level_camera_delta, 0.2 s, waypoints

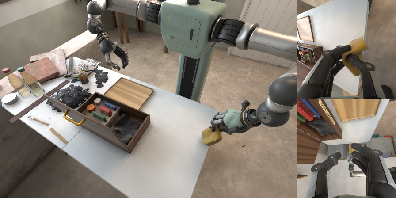R -164 488 682, 52 66 -54, 67 7 74, 26, tips 0 -23 145, 23 21 147, 0 21 147, -23 22 146. L 261 583 364, -34 86 38, 71 50 -50, 0, tips 0 8 145, 23 2 144, 0 -10 149, -23 1 145. Base. Camera 729, -3 74 67, 100 4 0

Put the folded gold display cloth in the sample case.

R500500500500500500501t500500500i500500500m500501500r500500500 L486486500491498491500t500489495i500501500m500512496r500502499 B500500500
